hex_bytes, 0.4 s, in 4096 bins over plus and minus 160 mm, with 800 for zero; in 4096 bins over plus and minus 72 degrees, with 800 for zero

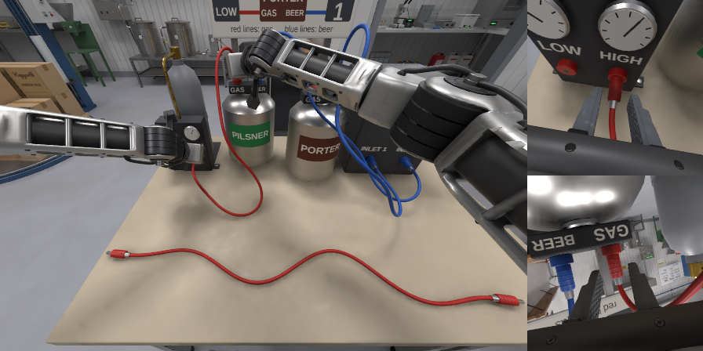R -69 140 599, -38 34 86, -91 0 -41, 32. L -217 350 472, -5 70 72, 100 9 -2, 32. Base. Head 1 42. Camera 448, 0 67 75, 100 0 0

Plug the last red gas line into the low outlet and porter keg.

91B7D634479F88C798B4685D7816058637E1767B4B800800800800800
